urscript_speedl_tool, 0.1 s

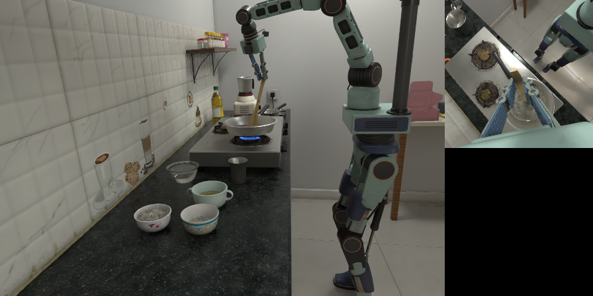R 179 115 1488, 26 93 26, 74 -2 -67, 20. Base. Camera 501, -2 29 96, 100 6 0

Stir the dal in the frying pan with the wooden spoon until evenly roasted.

speedl(in_tool([0.000, 0.000, 0.000, 0.00, 0.00, 0.00]), a=5)
rq_move(255)
set_base([0.000, 0.000, 0.00])
